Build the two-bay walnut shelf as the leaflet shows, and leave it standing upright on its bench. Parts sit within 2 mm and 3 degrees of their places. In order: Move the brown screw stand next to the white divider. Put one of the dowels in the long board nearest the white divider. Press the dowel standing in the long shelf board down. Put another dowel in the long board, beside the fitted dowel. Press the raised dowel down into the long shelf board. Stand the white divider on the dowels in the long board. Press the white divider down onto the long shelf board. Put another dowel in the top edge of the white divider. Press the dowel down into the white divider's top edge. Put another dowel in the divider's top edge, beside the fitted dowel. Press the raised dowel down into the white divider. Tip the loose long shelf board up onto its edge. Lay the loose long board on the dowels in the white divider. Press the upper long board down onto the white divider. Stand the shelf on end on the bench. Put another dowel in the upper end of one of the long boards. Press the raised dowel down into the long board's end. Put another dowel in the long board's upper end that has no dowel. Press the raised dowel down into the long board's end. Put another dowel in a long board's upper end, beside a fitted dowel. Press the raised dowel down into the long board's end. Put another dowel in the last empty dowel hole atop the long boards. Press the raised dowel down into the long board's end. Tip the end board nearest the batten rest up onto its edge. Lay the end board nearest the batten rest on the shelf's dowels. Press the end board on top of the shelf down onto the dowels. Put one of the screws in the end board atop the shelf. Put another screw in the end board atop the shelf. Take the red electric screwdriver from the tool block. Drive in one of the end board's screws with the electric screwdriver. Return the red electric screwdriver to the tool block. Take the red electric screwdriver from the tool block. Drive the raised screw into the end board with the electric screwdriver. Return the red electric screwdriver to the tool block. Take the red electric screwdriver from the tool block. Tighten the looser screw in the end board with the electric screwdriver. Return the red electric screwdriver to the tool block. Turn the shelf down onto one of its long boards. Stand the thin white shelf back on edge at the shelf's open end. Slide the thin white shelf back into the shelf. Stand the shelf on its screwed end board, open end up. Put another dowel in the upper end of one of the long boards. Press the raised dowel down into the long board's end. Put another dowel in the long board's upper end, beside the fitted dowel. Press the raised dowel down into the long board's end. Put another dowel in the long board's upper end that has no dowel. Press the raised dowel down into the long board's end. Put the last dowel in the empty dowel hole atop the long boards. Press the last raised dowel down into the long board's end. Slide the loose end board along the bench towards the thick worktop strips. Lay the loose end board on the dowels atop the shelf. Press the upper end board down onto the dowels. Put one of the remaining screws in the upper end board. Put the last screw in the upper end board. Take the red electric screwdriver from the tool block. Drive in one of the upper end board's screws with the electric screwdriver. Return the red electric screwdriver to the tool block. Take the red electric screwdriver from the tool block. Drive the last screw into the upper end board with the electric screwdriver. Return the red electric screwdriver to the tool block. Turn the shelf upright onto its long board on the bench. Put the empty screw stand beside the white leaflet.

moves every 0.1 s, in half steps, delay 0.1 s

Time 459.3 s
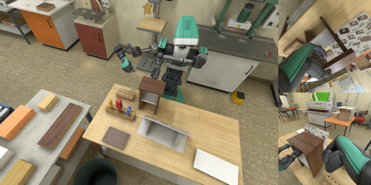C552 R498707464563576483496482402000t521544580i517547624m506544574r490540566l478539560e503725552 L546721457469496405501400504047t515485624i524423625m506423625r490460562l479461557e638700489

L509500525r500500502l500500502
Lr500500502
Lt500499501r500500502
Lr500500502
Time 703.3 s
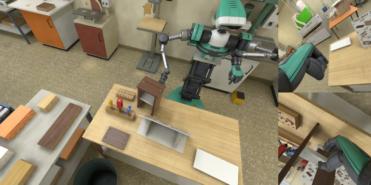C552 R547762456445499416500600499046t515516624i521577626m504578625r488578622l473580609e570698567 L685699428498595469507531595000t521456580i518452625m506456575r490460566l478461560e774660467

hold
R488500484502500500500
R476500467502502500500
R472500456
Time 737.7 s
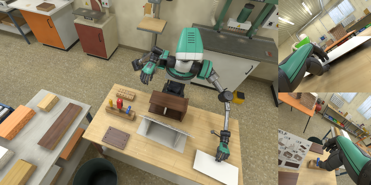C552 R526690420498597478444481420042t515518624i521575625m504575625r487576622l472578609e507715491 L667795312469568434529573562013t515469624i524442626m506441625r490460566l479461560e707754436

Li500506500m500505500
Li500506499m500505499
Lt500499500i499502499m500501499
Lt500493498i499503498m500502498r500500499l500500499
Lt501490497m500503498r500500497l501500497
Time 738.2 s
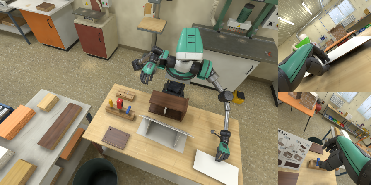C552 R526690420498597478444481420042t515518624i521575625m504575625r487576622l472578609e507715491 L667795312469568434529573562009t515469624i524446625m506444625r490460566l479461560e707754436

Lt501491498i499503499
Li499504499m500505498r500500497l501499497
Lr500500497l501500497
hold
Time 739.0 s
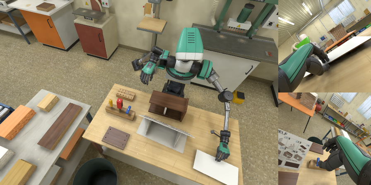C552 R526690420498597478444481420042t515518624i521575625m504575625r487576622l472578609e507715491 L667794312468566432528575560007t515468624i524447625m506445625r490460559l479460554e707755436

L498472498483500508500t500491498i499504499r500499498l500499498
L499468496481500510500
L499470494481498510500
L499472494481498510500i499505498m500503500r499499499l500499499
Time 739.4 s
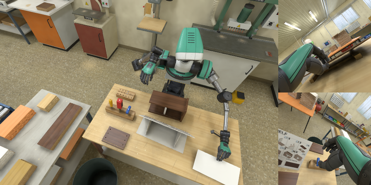C552 R526690420498598478444481420042t515518624i521575625m504575625r487576622l472578609e507714491 L667788311465555424523584550001t515464623i523448625m506447624r490459557l478459552e706758437

L497472494481500510500
L497476492483500508500i499505499
L497486496t501494498r500499499
L498494498496500501500m499503499
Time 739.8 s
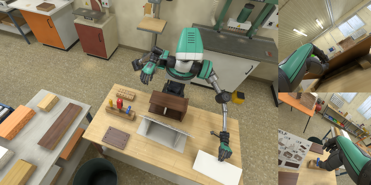C552 R526690420498598478444481420042t515518624i521575625m504575625r487576622l472578609e507714491 L666783309462545419519590540000t515464624i523449625m507448625r490458556l478459551e703760436

Lt501493498
hold
Lt501488496i499506498m500505498r500500501l500500501
Lt503472487i497514493m499512493r500500502l501500502
L500496500t506457474i493523488m498520487
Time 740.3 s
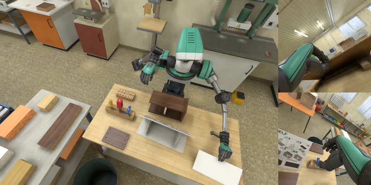C552 R526690420498598478444481420042t515518624i521575625m504575625r487576622l472578609e507715491 L666783309462544418518590540000t515463623i525451625m507450625r490458557l478459552e702760435

L497484494t508453467i491524486m497522484r500499500l501500500
L492470485t507452467i489523488m496522485l500500499
L490462481i490525486m497523484r500500498
L491460479i491526485
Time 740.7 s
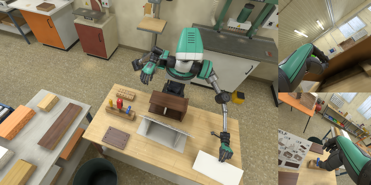C552 R526690420498598478444481420042t515518624i521575625m504575625r487576622l472578609e507715491 L664778306462544419518590540000t515461623i524451625m506450625r490457557l478459552e701758433

L492456481
L492452485
L495444491
L498438498
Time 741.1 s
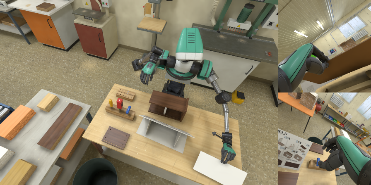C552 R526690420498598478444481420042t515518624i521575625m504575625r487576622l472578609e507715491 L663768303462544419518590540000t514461623i524451625m506450625r490457556l478459551e700754431

L500440502
L500448502
L500468500
hold
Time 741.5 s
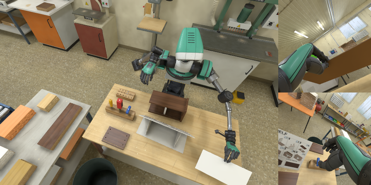C552 R526690420498597478444481420042t515518624i521575625m504575625r487576622l472578609e507714491 L663758303462544418518590540000t514461623i524451625m506450625r490457556l478459551e703750432

hold
hold
L510480517
L517460537t510454468m497525482
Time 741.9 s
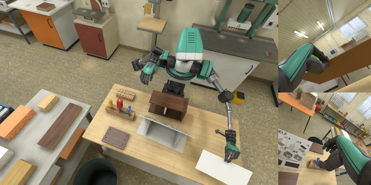C552 R526690420498598478444481420042t515518624i521575625m504575625r487576622l472578609e507715491 L663757304462544419518590540000t514461623i524451625m506450625r490457556l478459551e705750433

L527440556
L531430569
L532428577e570498564
L530434581500502500500e560506566
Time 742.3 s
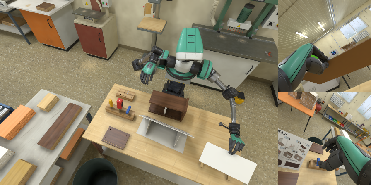C552 R526690420498598478444481420042t515518624i521575625m504575625r487576622l472578609e507714491 L670743317463544418518590540000t515461623i524451625m506450625r490457556l478459551e720749444

L527444582
L527452582
L524462580
L522468578
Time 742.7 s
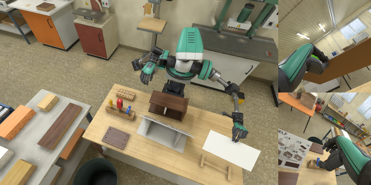C552 R526690420498598478444481420042t515518624i521575625m504575625r487576622l472578609e506714491 L675733334462544419518590540000t515461623i524451625m506450625r490457556l478459551e730751458

L522472580
L523472584e527512570
L520470589e521520573
L510466594e509532570
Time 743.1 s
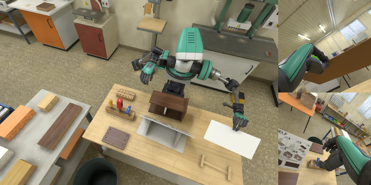C552 R526690420498598478444481420042t515518624i521575625m504575625r487576622l472578609e507715490 L679727352462544419519590540000t515461623i524451625m506450625r490457556l478459551e736754473

L493460596e498540558
L467458584e486546530
L440460569e478542497
L419458548500500500500
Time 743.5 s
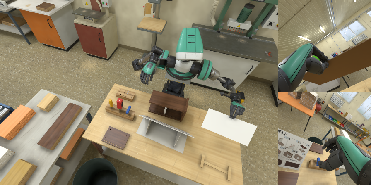C552 R526690420498597478444481420042t515518624i521575625m504575625r487576622l472578609e507714491 L672718370462544419518590540000t515461623i524451625m506450625r490457556l478459551e734763480

L407462532
L400460521
L403464517
L420470514
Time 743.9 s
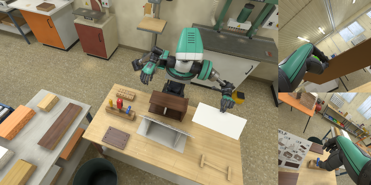C552 R526690420498598478444481420042t515518624i521575625m504575625r487576622l472578609e507715490 L652711375462544419518590540000t515461623i524451625m506450625r490457556l478459551e731761466

L440478510
L469488506
L490496503
hold
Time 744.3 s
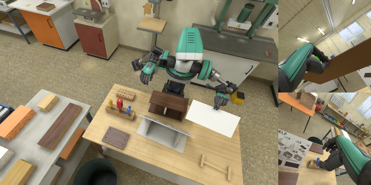C552 R526690420498598478444481420042t515518624i521575625m504575625r487576622l472578609e507715490 L644708376462544418518590540000t515461623i524451625m506450625r490457556l478459551e730755460

hold
hold
Lm497526481 B499497501
B496492502
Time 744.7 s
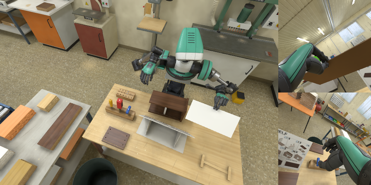C552 R526690420498598478444481420042t515518624i521575625m504575625r487576622l472578609e506715491 L644708376462544419518590540000t515461623i524451625m506450625r490457556l478459551e730755461

B493487504
B490481507
B487475509
B484470510
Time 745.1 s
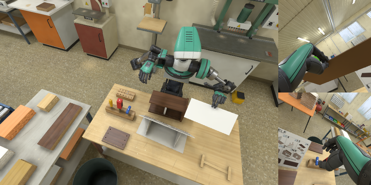C552 R522690425499598478445481419042t515518624i521575625m504575625r487576622l472578609e501715495 L641708383464544418517590540000t515461623i524451625m506450625r490457556l478459551e725755469

B482466511
B480461513
B477457515
B476454516
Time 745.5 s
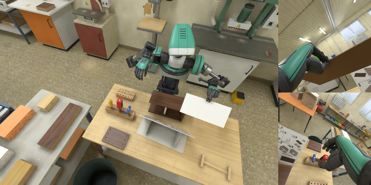C552 R514690434499598478448481417042t515518624i521575625m504575625r487576622l472578609e490715504 L634708397467544417516590541000t515461623i524451625m506450625r490457556l478459551e715755486

B475451517
B474449517
B473448518
B473448518
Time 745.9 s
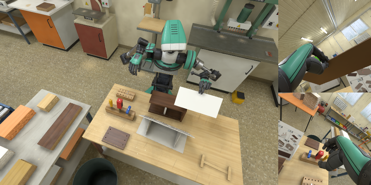C552 R502690446501598478453481414042t515518624i521575625m504575625r487576622l472578609e475715514 L624708415471544415514590542000t515461623i524451625m506450625r490457556l478459551e701755508

B472448518
B473448517
B474450517
B476453516
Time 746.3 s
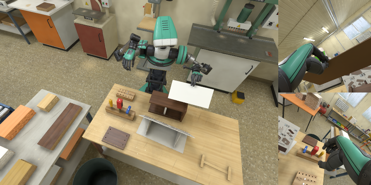C552 R489690458502597478457481412042t515518624i521575625m504575625r487576622l472578609e459714525 L613708434476544413512590542000t515461623i524451625m506450625r490457556l478459551e685755530

B477456515
B478458514
B480463513
B483468511
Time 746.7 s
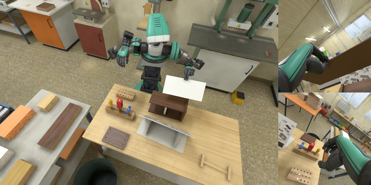C552 R479690467503597478461481410042t515518624i521575625m504575625r487576622l472578609e446715532 L603708448479544413510590543000t515461623i524451625m506450625r490457556l478459551e671755548

Lt510454469m497526480 B486473509
B488477508
B491483506
B494489504
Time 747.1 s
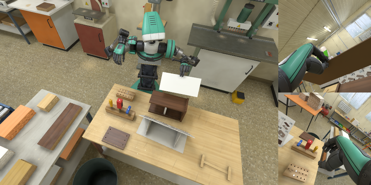C552 R473690472503597478463481409042t515518624i521575625m504575625r487576622l472578609e438715536 L598708456481544412509590543000t515461623i524451625m506450625r490457556l478459551e663755557

hold
hold
hold
hold
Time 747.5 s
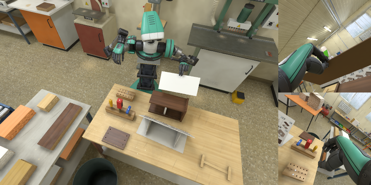C552 R473690472503598478463481409042t515518624i521575625m504575625r487576622l472578609e437715537 L598708456482544412509590543000t515461623i524451625m506450625r490457556l478459551e662755558

hold
Ri500501500
Rt513506501i500510500m500504501r500501500
Rt539525494i501527498m500523503r499511501l499503500
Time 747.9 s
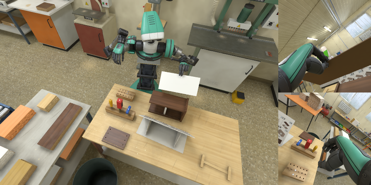C552 R472690473503597478463481409043t517519625i521577625m504576626r487576622l472578609e437715537 L597708457482544412509590543000t515461623i524451625m506450625r490457556l478459551e662755558

Rt552546479i503549486m500546498r498535498l496513498
Rt539561462i505554475m501562484r497552488l491527490
Rt503564455i504535479m501547480r496553477l490534483
Rm501525484r497533479l493527484
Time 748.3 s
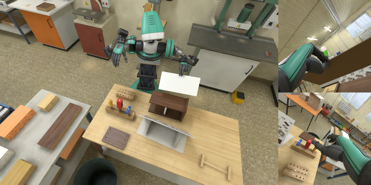C552 R472690472503598478463481409040t573583588i526636605m504640615r484629612l464604600e437715537 L597708457482544412509590543000t515461623i524451625m506450625r490457556l478459551e662755558

Rt489518486i501506494m500509492l497514490
Rt497500501i497495506m500498502r500503497
Rt499486510i491465523m499464517r501480514l500497502
Rt490473514i490433528m500416506r504435519l505462514
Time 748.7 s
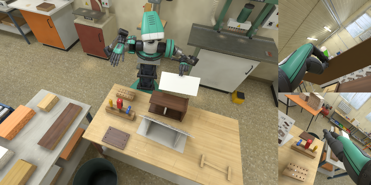C552 R472690472503598478463481409021t560598579i523630611m504637616r483638604l461617591e437715537 L597708457482544412509590543000t515461623i524451625m506450625r490457556l478459551e662755558

Rt477461509i494423515m501408470r506405487l513428498
Rt466456495i499443501m502438452r506423453l515430469
Rt475469493l504461459
Rt485483494m501496488l505491471
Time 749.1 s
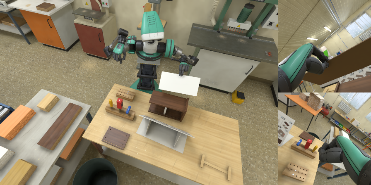C552 R472690473503598478463481409000t530551584i517547624m506544581r490540575l475539571e437715537 L597708457482544412509590543000t515461623i524451625m506450625r490457556l478459551e662755558

Rt492496497m501499494r501499493l503499492
R498502500t495499498r500501496l501500496 L498496502
R487518488499498494500t497500498m500500496e482512514 L488476502502506498500
R473538476496498485500t499500498 L473452505506512499500
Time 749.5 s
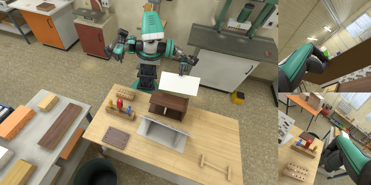C552 R472691471505597478464481409000t522544582i517547624m506543575r490540567l477539561e436716538 L596706457480545413510590543000t515461623i524451625m506450625r490457556l478459551e663752557

R469542476496498483500r500500499 L469448504506512499500e522394499
R473538478498498486500i500502501 L475456505504508499500e514412502
R478530481497498490500i500502501 L483462504504508499500e502458488
R480530481497498490500 L486462502504508501500t511455470m497527479e490498466
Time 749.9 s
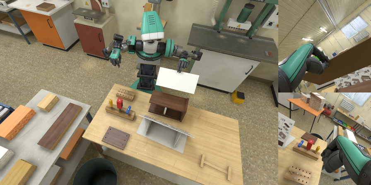C552 R466700466515596476463483409000t521544581i517548624m506544574r490540566l477539560e431723541 L591697458475548416514587546000t515461623i524451625m506450625r490457556l478459551e666735556

R482530482497498490500 L482460502504508501500e482514451
R475540476496498485500 L467456502504512499500
R466564469495496479500 L442446498509520495500
R462590469495496475500 L416442493513526494500
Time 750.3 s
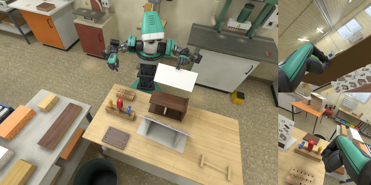C552 R461709461526593474463484408000t521544581i517548625m506544574r490540566l477539560e427731546 L584688458468553422519585550000t516462623i524451625m506451625r490457556l478459551e659738542

R474606480495496475500 L396450490515530492500
R494610501493496475500e461560580 L389464487515530492500
R517606526493496475500 L387478485515528492500
R534598545494496473500 L387488483513524490500
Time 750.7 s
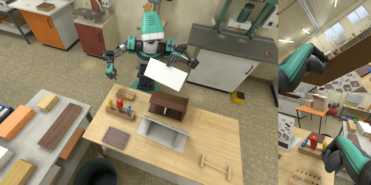C552 R460732460543585471463487408000t521544581i517548625m506544574r490540566l477539560e420744561 L560681455457565438536576554000t516462623i524451625m506451625r490457556l478459551e642733520

R547590553492496469500 L390494481513520490500
R556586552492494467500 L388494479513516490500
R565586543494494467500 L386492481513512492500
R573584528495494465500 L385488487513508490500e400454466
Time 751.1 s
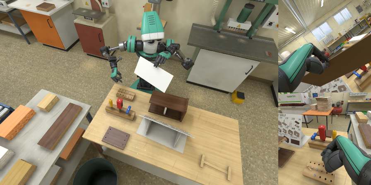C552 R472750470562572468464490407000t521544581i517548625m506544574r490540566l477539560e414744581 L535680452456575451550566556000t516462623i524451625m506451625r490457556l478459551e622723509

R580576505493494463500 L386484493513502490500e392446476
R579564484493494465500 L385476499511498489500
R566546474492494471500 L386470505511494491500
R545530478495496479500e516544484 L388466511513490492500e398412523
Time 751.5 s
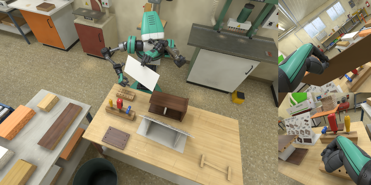C552 R489763468579552468466494406000t521544581i517548625m506544574r490540566l477539560e418757580 L511677452463583460556555562000t516462623i524451625m506451625r490457556l478459551e599710506

R524514487497498490500e514528486 L389466518513484492500
L393480518511480491500e387420549
L404528507511478491500e409444546
L424568492511478493500e437468534
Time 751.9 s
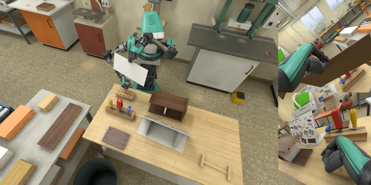C552 R492765467582548468467494406000t521544581i517548625m506544574r490540566l477539560e420760578 L488675456475590464552544573000t516462623i524451625m506451625r490457556l478459551e577693516

L453596478511478495500e468496514
L476606471510480497500t508455470m497525480e486502500
L494612471510482497500e507504495
L506614471508484497500e514514486
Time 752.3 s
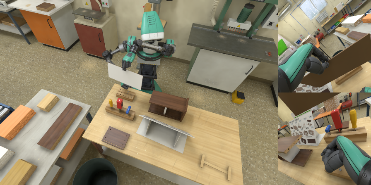C552 R492765467582548468467494406000t521544581i517548625m506544574r490540566l477539560e420760578 L481697451483593468542536583000t516462623i524451625m506451625r490457556l478459551e573693518

L510612471508484497500
L510612471508484497500
L510612471508484497500e499544478
L510608473506486497500e493548477
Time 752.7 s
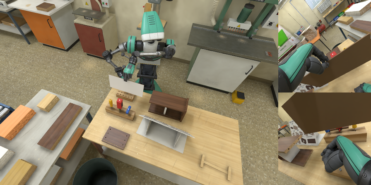C552 R492765467582548468467494406000t521544581i517548625m506544574r490540566l477539560e420760578 L484722444489595472533530590000t516462623i524451625m506451625r490457556l478459551e574700513

L511604475506486497500
L513596480506488499500e500550482
L518582484504492499500e509546481
L522570487e518540482
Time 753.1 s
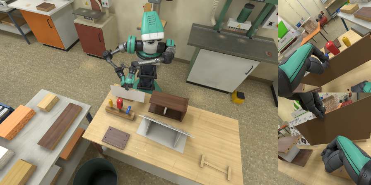C552 R492765467582548468467494406000t521544581i517548625m506544574r490540566l477539560e420760578 L486742440492597476526525593000t516462623i524451625m506451625r490457556l478459551e575710509

L524560489e524530485
L519544492e521516491
L512524498
L504506503
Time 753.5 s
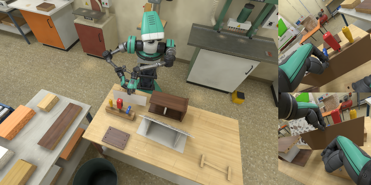C552 R492765466582548468467494406000t521544581i517548625m506544574r490540566l477539560e420760578 L490753438493597476526525593000t516462623i524451625m506451625r490457556l478459551e579715507

hold
hold
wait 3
L502496500
hold
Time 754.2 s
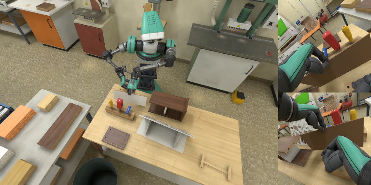C552 R492765467582548468467494406000t521544581i517548625m506544574r490540566l477539560e420760578 L490753438493597476526525593000t516462623i524451625m506451625r490457556l478459551e579714507

hold
hold
L508506497504506503500
L515514494505512507500
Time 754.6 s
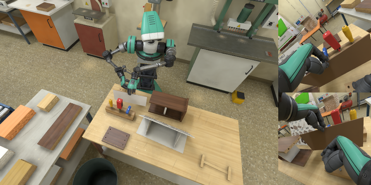C552 R492765467582548468467494406000t521544581i517548625m506544574r490540566l477539560e420760578 L491753438492597477527525593000t516462623i524451625m506451625r490457556l478459551e580715507

L519520492505514507500
L519520492505512507500
L517520494503508504500
L515516496
